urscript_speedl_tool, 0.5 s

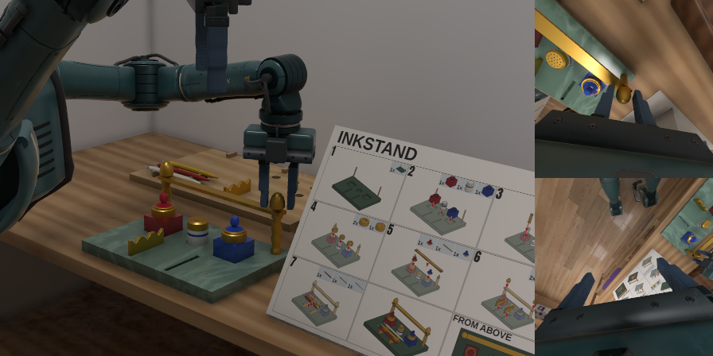R -60 212 1020, 0 100 0, -17 0 98, 110. L 31 497 1374, 0 100 0, 99 0 -17, 33. Base. Camera 613, 1 32 95, 100 -3 0

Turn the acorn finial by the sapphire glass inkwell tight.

speedl(in_tool([0.000, 0.000, 0.000, 0.00, 0.00, 0.00]), a=5) # right
rq_move(0) # right
speedl(in_tool([0.000, 0.000, 0.000, 0.00, 0.00, -1.04]), a=5) # left
rq_move(209) # left
set_base([0.000, 0.000, 0.000])
